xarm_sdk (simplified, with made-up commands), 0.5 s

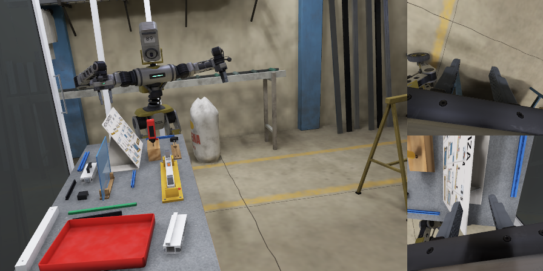R 403 -430 1058, 21 -1 -98, -3 -100 0, 45. L 364 402 1062, 21 14 -97, 97 -19 18, 50. Base. Camera 2428 -784 1436, -86 41 -31, 45 89 -8
right.set_servo_cartesian([402.9, -429.7, 1058.2, 179.8, -12.0, -1.4])
right.set_gripper_position(345)
left.set_servo_cartesian([363.9, 402.4, 1062.4, 169.2, -9.9, 81.0])
left.set_gripper_position(385)
base.move(0.0, 0.0, 0.0)

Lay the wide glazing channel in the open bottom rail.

right.set_servo_cartesian([422.0, -527.0, 990.5, 179.7, -14.0, -12.5])
left.set_servo_cartesian([363.8, 402.3, 1062.5, 169.3, -9.9, 81.0])
